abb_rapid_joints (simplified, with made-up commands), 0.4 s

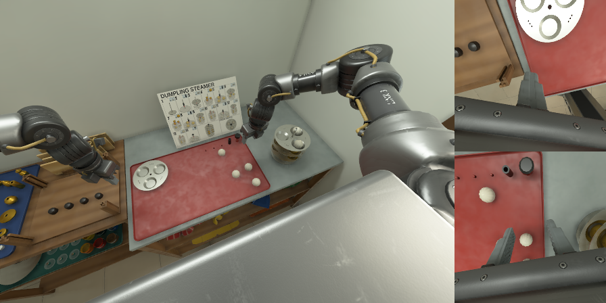R joints 89 43 -113 101 -58 -13 -43, 544 -312 151, 20 3 -98, 15 -99 0, 52. L joints 95 34 -115 99 -67 1 -55, 521 267 187, 0 0 -100, -50 -87 0, 0. Torso joints 859. Base. Head -22 54. Camera 119 -27 745, 54 -22 -81, -37 -93 0
T_ROB_R: MoveAbsJ [88.9,42.8,-113.4,100.5,-58.4,-13.5,-43.4], v10, fine, tool0;
T_ROB_R: g_MoveTo 52.5;
T_ROB_L: MoveAbsJ [95.4,33.8,-115.3,99.4,-67.2,1.0,-55.1], v10, fine, tool0;
T_ROB_L: g_MoveTo 0.0;
Set_torso [859.4];
Set_base [0.0,0.0,0.0];
Set_head [-21.9,54.3];

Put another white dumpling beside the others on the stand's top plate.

T_ROB_R: MoveAbsJ [83.4,27.2,-113.9,84.4,-54.0,-11.6,-46.7], v300, fine, tool0;
T_ROB_L: MoveAbsJ [95.4,33.8,-115.3,99.4,-67.2,1.1,-55.2], v10, fine, tool0;
T_ROB_L: g_MoveTo 0.5;
Set_base [-0.2,-0.1,0.0];
Set_head [-22.0,54.3];
